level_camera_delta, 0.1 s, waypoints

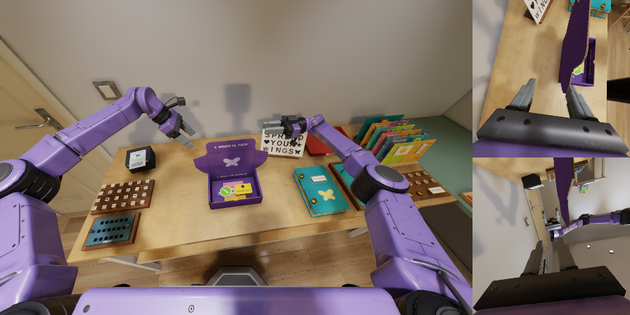R 126 420 509, -99 0 -11, 11 -2 -99, 26. L -187 445 474, 53 85 5, 11 0 -99, 61. Base. Head 0 50. Camera 1501, 0 77 64, 100 0 0

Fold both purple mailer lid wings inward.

R500500500 L501500499500500500501 B499500500 E500500
